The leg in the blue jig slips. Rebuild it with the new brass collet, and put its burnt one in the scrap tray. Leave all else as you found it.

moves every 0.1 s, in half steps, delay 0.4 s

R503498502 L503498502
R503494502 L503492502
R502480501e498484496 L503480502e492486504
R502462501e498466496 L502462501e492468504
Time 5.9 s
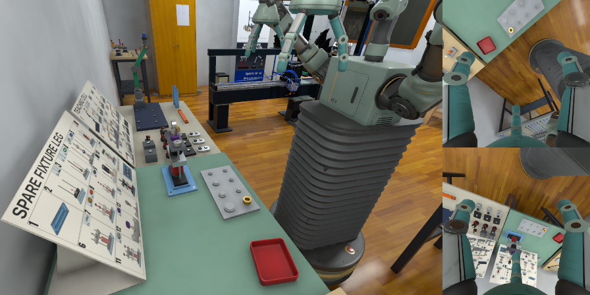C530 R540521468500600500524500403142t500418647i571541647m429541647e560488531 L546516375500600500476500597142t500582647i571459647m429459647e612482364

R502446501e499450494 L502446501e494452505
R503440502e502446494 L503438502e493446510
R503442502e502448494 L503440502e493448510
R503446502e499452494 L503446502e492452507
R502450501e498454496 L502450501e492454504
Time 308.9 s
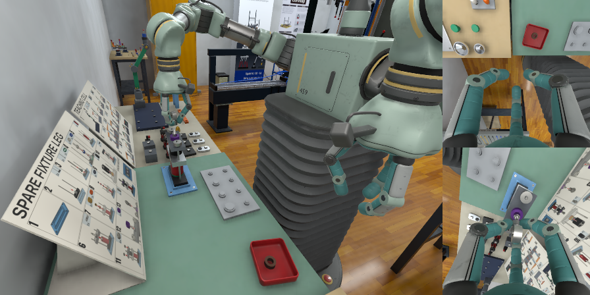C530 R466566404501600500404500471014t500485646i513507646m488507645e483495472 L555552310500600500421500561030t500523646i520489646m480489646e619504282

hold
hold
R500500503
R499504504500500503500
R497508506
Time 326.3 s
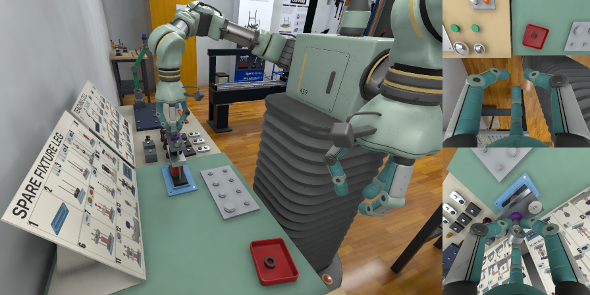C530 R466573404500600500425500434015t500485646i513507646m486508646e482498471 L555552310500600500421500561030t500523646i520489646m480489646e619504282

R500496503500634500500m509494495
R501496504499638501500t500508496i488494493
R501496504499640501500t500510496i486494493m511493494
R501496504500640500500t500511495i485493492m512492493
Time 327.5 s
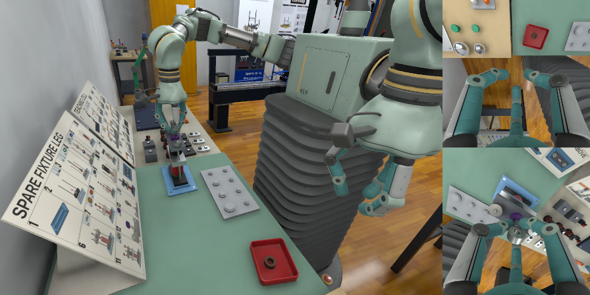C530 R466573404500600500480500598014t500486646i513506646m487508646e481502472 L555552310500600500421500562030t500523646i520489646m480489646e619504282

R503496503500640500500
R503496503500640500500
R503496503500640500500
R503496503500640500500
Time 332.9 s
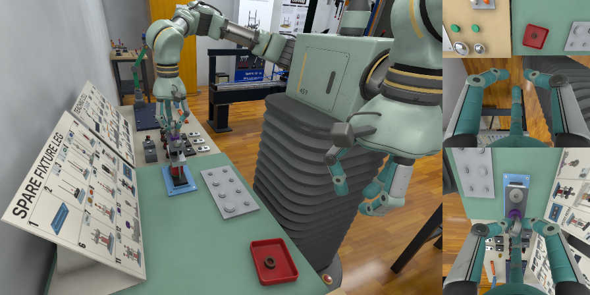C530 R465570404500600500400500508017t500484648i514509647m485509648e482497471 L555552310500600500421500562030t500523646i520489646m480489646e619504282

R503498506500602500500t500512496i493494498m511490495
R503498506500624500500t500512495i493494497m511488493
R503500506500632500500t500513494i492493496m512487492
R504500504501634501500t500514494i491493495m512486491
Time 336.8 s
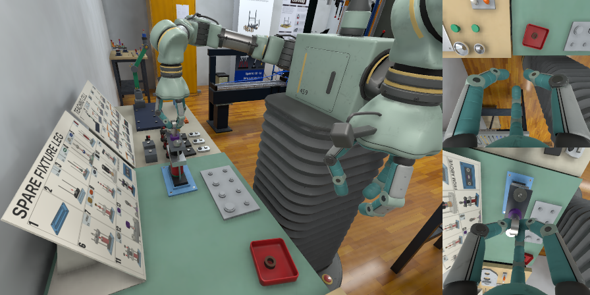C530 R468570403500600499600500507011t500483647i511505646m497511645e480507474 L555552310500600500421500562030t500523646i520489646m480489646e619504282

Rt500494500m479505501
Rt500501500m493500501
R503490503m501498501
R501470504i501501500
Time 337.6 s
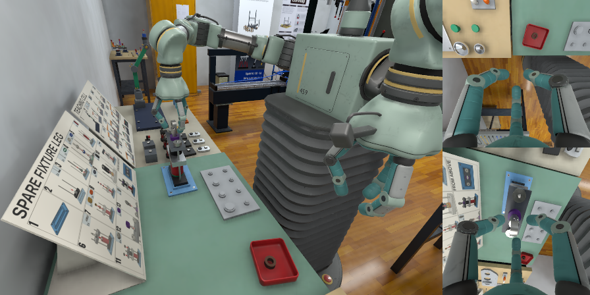C530 R468569404500600500600500506045t500470646i526514647m472516646e480506474 L555552310500600500421500561030t500523646i520489646m480489646e619504282

R552430583
R563440600
R562452596
R548464576
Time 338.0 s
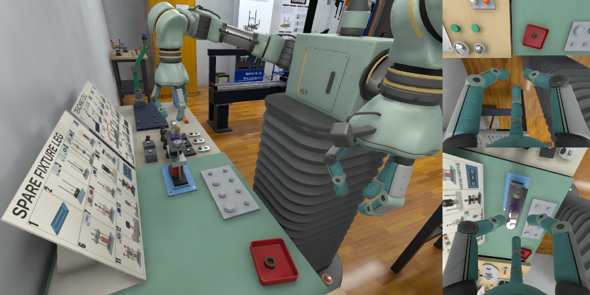C530 R469557406500600499600500506044t500470646i526515647m474515646e482498477 L555552310500600500421500562030t500523646i520489646m480489646e619504282

R532476550
R516488526
R507496510
hold
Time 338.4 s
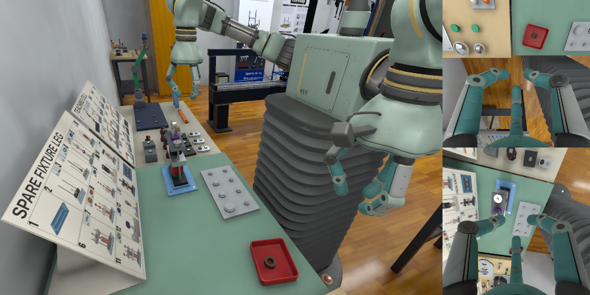C530 R479547422500600499600500506044t500470646i526515647m474515646e487493494 L555552310500600500421500562030t500523646i520489646m480489646e619504282

hold
hold
hold
hold
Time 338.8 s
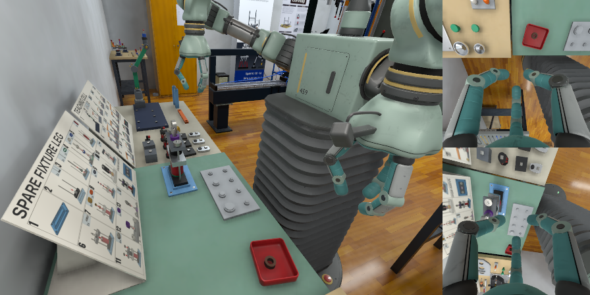C530 R482545426500600499600500506044t500470646i526515647m474515646e488493497 L555552310500600500421500561030t500523646i520489646m480489646e619504282

hold
hold
hold
hold
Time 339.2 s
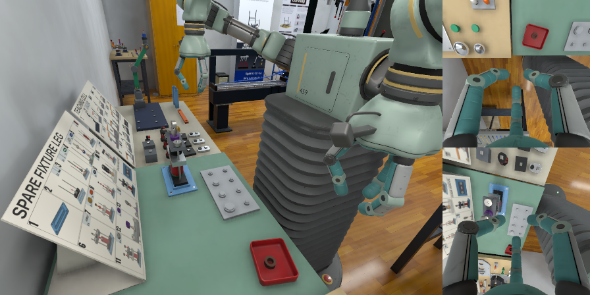C530 R482545426500600499600500506044t500470646i526515647m474515646e488493497 L555552310500600500421500562030t500523646i520489646m480489646e619504282

hold
hold
hold
hold
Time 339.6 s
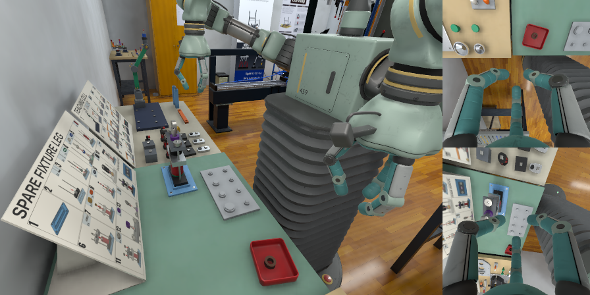C530 R482545426500600500600500506044t500470646i526515647m474515646e488493497 L555552310500600500421500561030t500523646i520489646m480489646e619504282

done
